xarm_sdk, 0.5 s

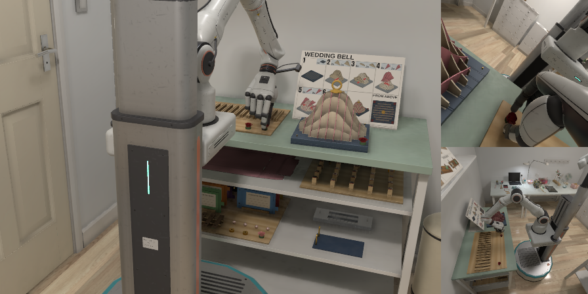R 500 -132 795, -4 0 -100, -100 -1 4, 15, tips 22 41 176, 22 92 178, 9 62 105, -14 57 93, -30 56 84. Base. Camera -1278 -541 1372, 89 29 -35, 32 -95 2
arm.set_servo_cartesian([500.0, -132.3, 794.6, 177.8, 0.0, -89.7])
arm.set_gripper_position(94)
arm.move_thumb(21.7, 40.7, 176.2)
arm.move_index(22.1, 92.2, 178.3)
arm.move_middle(9.1, 62.1, 105.0)
arm.move_ring(-14.3, 57.0, 93.4)
arm.move_little(-30.2, 55.6, 84.4)
base.move(0.0, 0.0, 0.0)

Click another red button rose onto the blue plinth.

arm.set_servo_cartesian([499.9, -132.2, 794.6, 177.8, 0.0, -89.7])
arm.set_gripper_position(0)
arm.move_thumb(21.7, 44.7, 175.2)
arm.move_index(22.0, 85.5, 176.7)
arm.move_middle(9.1, 62.1, 101.0)
arm.move_ring(-14.3, 58.0, 90.4)
arm.move_little(-30.2, 55.6, 81.4)
